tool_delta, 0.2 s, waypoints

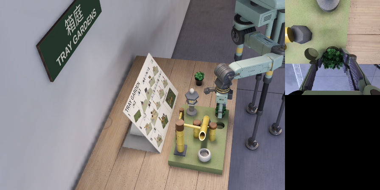R 274 1172 1059, 1 100 0, 26 0 96, 48. Base. Camera 2091, -7 69 72, 100 10 0

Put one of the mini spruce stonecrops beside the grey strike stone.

R500500500500500500519
